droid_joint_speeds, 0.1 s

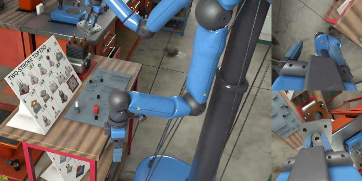R joints 22 27 100 0 -113 -83, 570 -417 1080, 23 -9 -97, 84 -48 25, 33. L joints 26 -7 120 0 -113 -16, 347 347 940, 0 0 -100, 17 -99 0, 94. Torso joints 775. Base. Camera 309 1145 1775, -1 -81 -58, -100 -4 8

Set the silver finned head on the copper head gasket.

[-0.18, 0.65, -1.30, 0.01, -0.03, -0.57, 1.00, 0.01, -0.02, 0.02, 0.00, 0.00, -0.01, 0.00, 0.000, 0.000, 0.000, 0.00]
